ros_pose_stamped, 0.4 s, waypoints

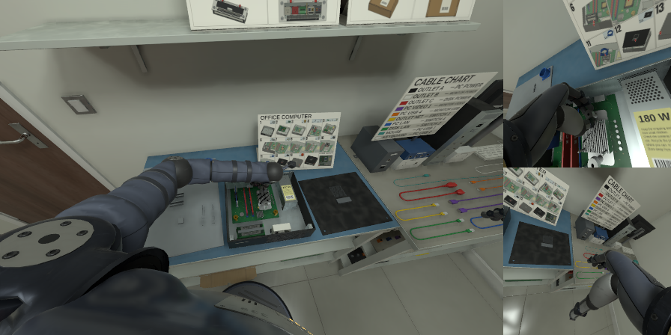R 409 -410 374, 0 0 -100, 100 0 0, 96, tips 15 -12 123, 21 106 124, 4 106 125, -13 107 122, -28 104 102. L 551 142 63, -9 -11 -99, -63 -76 14, 11, tips 16 -33 124, 23 -60 124, 6 -60 125, -10 -40 64, -21 -39 57. Base. Camera 122 28 727, 60 24 -76, 37 -93 0
right_pose: {position: {x: 0.4095, y: -0.4100, z: 0.3738}, orientation: {x: -0.707, y: -0.707, z: 0.000, w: 0.000}}
right_gripper: {position: 0.0960}
right_thumb: {thumb_x: 0.0150, thumb_y: -0.0120, thumb_z: 0.1231}
right_index: {index_x: 0.0211, index_y: 0.1056, index_z: 0.1242}
right_middle: {middle_x: 0.0040, middle_y: 0.1063, middle_z: 0.1253}
right_ring: {ring_x: -0.0125, ring_y: 0.1067, ring_z: 0.1216}
right_little: {little_x: -0.0282, little_y: 0.1044, little_z: 0.1022}
left_pose: {position: {x: 0.5508, y: 0.1420, z: 0.0629}, orientation: {x: 0.938, y: -0.340, z: -0.022, w: 0.068}}
left_gripper: {position: 0.0114}
left_thumb: {thumb_x: 0.0157, thumb_y: -0.0334, thumb_z: 0.1241}
left_index: {index_x: 0.0232, index_y: -0.0596, index_z: 0.1244}
left_middle: {middle_x: 0.0060, middle_y: -0.0600, middle_z: 0.1248}
left_ring: {ring_x: -0.0096, ring_y: -0.0403, ring_z: 0.0642}
left_little: {little_x: -0.0214, little_y: -0.0395, little_z: 0.0574}
base: {forward: 0.0000, left: 0.0000, turn_left: 0.000}

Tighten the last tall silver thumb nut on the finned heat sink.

right_pose: {position: {x: 0.4105, y: -0.4095, z: 0.3738}, orientation: {x: -0.707, y: -0.707, z: 0.000, w: 0.000}}
left_pose: {position: {x: 0.5525, y: 0.1434, z: 0.0638}, orientation: {x: 0.687, y: -0.724, z: -0.052, w: 0.043}}
left_gripper: {position: 0.0000}
left_thumb: {thumb_x: 0.0176, thumb_y: -0.0602, thumb_z: 0.1129}
left_index: {index_x: 0.0213, index_y: -0.0489, index_z: 0.1202}
left_middle: {middle_x: 0.0051, middle_y: -0.0474, middle_z: 0.1188}
left_ring: {ring_x: -0.0096, ring_y: -0.0403, ring_z: 0.0600}
left_little: {little_x: -0.0204, little_y: -0.0405, little_z: 0.0547}
